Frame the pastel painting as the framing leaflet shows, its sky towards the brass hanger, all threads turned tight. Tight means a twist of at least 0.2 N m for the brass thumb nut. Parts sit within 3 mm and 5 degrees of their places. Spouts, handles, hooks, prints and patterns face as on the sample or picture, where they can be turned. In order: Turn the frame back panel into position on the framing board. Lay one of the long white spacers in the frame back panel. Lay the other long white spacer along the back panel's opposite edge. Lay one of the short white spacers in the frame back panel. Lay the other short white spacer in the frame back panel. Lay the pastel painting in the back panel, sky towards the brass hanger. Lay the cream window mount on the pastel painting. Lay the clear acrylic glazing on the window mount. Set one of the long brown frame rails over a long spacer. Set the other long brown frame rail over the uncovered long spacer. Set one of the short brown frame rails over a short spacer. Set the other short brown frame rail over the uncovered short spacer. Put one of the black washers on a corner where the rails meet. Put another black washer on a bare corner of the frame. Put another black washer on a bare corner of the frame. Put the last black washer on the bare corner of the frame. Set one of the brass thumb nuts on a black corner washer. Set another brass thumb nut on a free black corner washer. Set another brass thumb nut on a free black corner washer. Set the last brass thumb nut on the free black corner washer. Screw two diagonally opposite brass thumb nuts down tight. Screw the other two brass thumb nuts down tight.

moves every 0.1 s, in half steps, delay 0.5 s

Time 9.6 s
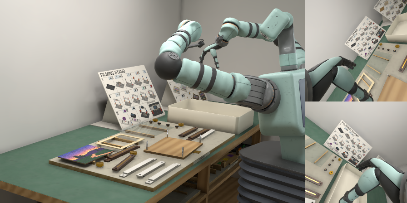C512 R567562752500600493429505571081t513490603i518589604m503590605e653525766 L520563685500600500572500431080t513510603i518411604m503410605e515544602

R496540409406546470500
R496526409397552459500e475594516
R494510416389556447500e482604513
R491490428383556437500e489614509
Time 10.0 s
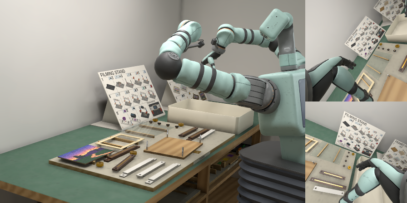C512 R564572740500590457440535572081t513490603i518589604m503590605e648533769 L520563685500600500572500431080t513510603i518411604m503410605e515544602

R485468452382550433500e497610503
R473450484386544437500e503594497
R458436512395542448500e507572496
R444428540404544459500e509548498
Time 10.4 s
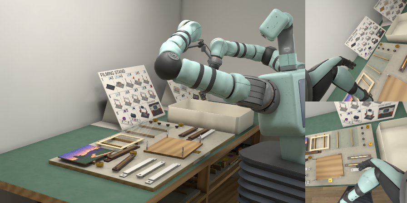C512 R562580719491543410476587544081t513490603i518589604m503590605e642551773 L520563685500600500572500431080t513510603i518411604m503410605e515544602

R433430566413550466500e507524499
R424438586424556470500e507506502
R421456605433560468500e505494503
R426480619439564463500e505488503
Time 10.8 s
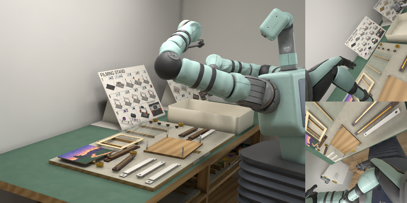C512 R557572708457473414524588460081t513490603i518589604m503590605e641573774 L520563685500600500572500431080t513510603i518411604m503410605e515544602

R435508627445564455500e505484503
R449536625447562448500e505484503
R468562617449558441500
R488582603453550433500e505482503
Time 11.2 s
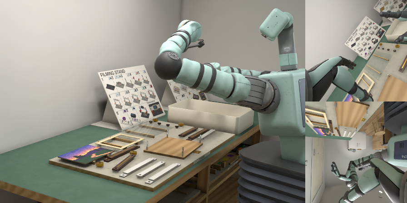C512 R541557723422448465517537409081t513490603i518589604m503590605e643578774 L520563685500600500572500431080t513510603i518411604m503410605e515544602

R509594584454544428500e505478503
R526600562456536427500e501480502
R539596540454530428500e494482500
R546586516453524430500e487484498
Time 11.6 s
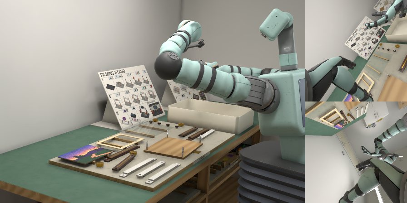C512 R525559752406476524477495403081t513490603i518589604m503590605e644574775 L520563685500600500572500431080t513510603i518411604m503410605e515544602

R549572495454516431500e479486494
R548558480454510437500e472490492
R545538467453506443500e470492489
R542522456454502447500e463496487
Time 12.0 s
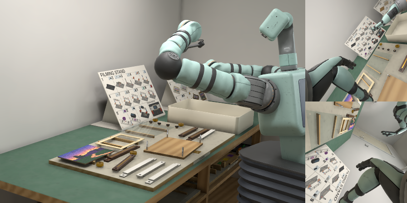C512 R526582771422537551441486420081t513490603i518589604m503590605e646571776 L520563685500600500572500431080t513510603i518411604m503410605e515544602

R536506453458498451500e461496486
R532496451462496459500e461498486
R528488455467494465500e466500485
R526482462471492472500
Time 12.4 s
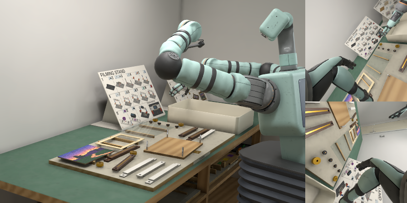C512 R537601772460584537426495433081t513490603i518589604m503590605e643568775 L520563685500600500572500431080t513510603i518411604m503410605e515544602

R524482466475490477500
R519482473480490480500
R513484478485492486500
R510486487489496491500
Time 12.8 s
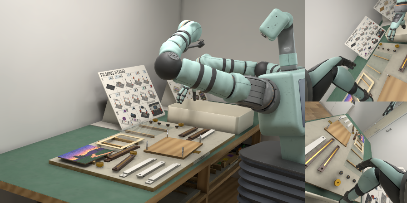C512 R546605761495600508425501433081t513490603i518589604m503590605e637567773 L520563685500600500572500431080t513510603i518411604m503410605e515544602

R508490491493498495500
R506494495496498498500 L503496500
hold
R503498500
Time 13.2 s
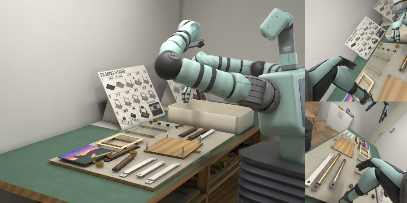C512 R551601753514598489431502428081t513490603i518589604m503590605e632566771 L520563685500600500572500431080t513510603i518411604m503410605e515544602

hold
hold
hold
hold
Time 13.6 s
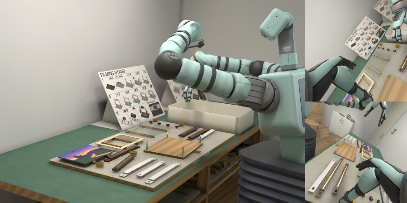C512 R553600751519597484433501426081t513490603i518589604m503590605e631565770 L520563685500600500572500431080t513510603i518411604m503410605e515544602

R506494498
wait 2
R503504500 L506500500500502500500m500501500
R503532500t500505501i500495501m500495500 L526514509500514503500t500495501i500505501m500505500
R502562499 L551530522500530506500
R502566499i500495501m500495500 L570544532499542508500i500505501m500505500
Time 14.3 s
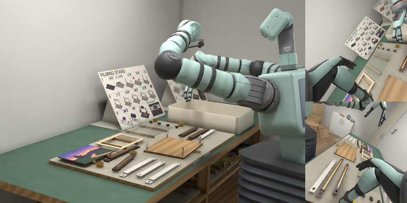C512 R553599751519597484433500426081t513490603i518589604m503590605e631565770 L520563685500600500572500431080t513510603i518411604m503410605e515544602

R503552500t500505500i500496500m500495500 L578552536499548508500t500495500i500504500m500505500
R504528499t500506501i500497501m500499500 L584554536499550508500t500490501i500506501m500503500
Rt500517501i500490501m500495500 L584554536499552508500t500498500i500501500
Rt500503500i500499500m500499500 L584554536499552508500i500500499m500501500e488562569
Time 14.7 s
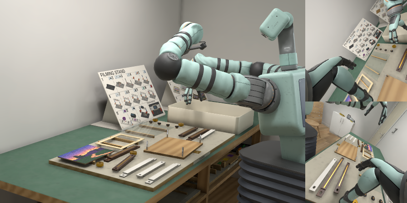C512 R553605751519597484433501426081t513492604i518586605m503587605e631567770 L524565687499600500567501426080t513508604i518414605m503413605e515545603

Rt500511500i500493500m500495500 L584554536501552507500i500499499e494568573
Rt500492499i500504499m499500500 L584556536500552506500t500501500e503568574
Rm500501500 L584554536499550508500e508572577
Rm500501500 L585554535499550508500e515572576
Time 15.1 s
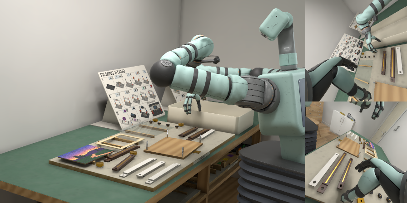C512 R553615751519597483433500426071t513498605i518581606m503583605e631574770 L540577695492600501536504407068t513500605i518420606m504418605e512552612

L584556536499552508500e524572571
L582554535499552508500e530572566
L582554535501550507500
L580556535501550507500
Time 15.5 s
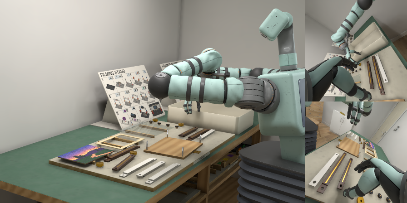C512 R553614751519597484433500426062t513504605i518577606m503580605e631574770 L558590704486599504496504400070t513502605i518419605m504419605e510565627

L575552533499548508500
L559540526500538506500
L540526516500526503500
L521512506501512502500
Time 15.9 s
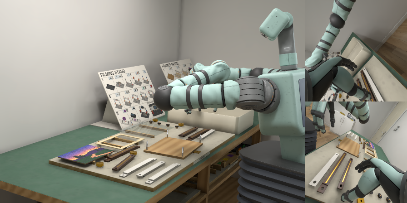C512 R553614751519597484433500426070t513498604i518580605m503581605e631574770 L576603712482598510458501409070t513502605i518419605m504419605e515579644

hold
L500498497500500500500
hold
hold
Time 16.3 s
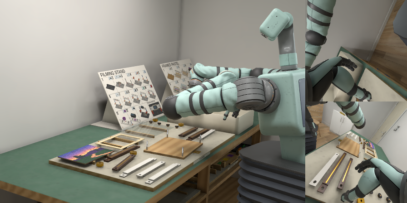C512 R553614751519597484433500426070t513498604i518580605m503581605e631574770 L591613719481597515431498427070t513502605i518419605m504419605e524591656

hold
L502496499
R500496497 L502494499
hold
L500494497
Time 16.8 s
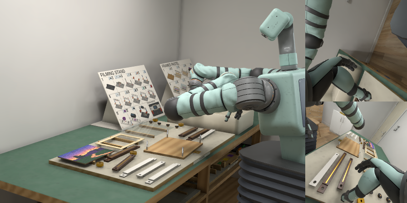C512 R553614751519597483433500426070t513498604i518580605m503581605e631574770 L592615719481597516429498429070t513502605i518419605m504419605e526592658

hold
hold
hold
B500503502
B499512508
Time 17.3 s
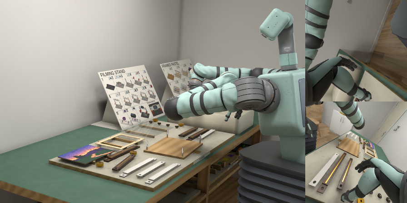C512 R553614751519597484433500426070t513498604i518580605m503581605e631574770 L592614720481597516429498429070t513502605i518419605m504419605e526592658

B497525517
B496539526
L494496487 B495549533
B494556537
B493558539
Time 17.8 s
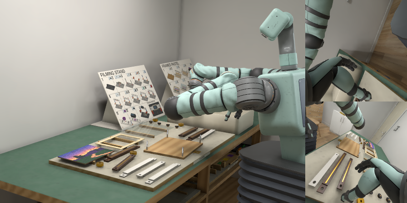C512 R553614750519597483433500426070t513498604i518580605m503581605e631574769 L592614719481597516429498429070t513502605i518419605m504419605e525592657

B493557538
B494552534
B495543529
B496531522
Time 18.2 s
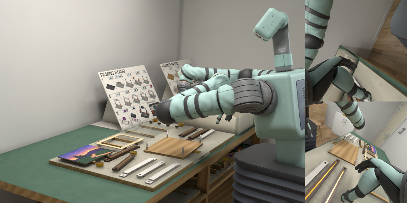C512 R536614731520597485438500421070t513498604i518580605m503581605e612574755 L577614703480597514435498424070t513502605i518419605m504419605e515592635

R505498506 B498518512
hold
hold
hold
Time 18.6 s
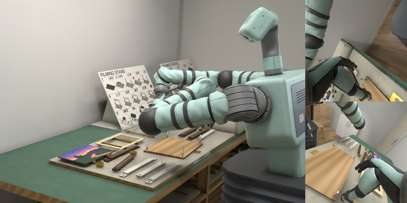C512 R512614697522597488448501415070t513498604i518580605m503581605e585574731 L556614674479597512444498417070t513502605i518419605m504419605e503592601

hold
hold
hold
hold
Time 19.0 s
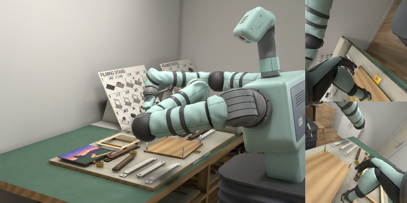C512 R504614684522597489452501412070t513498604i518580605m503581605e576574721 L549614662478597512447498415070t513502605i518419605m504419605e499592588

hold
hold
Le489470496
Le479434494
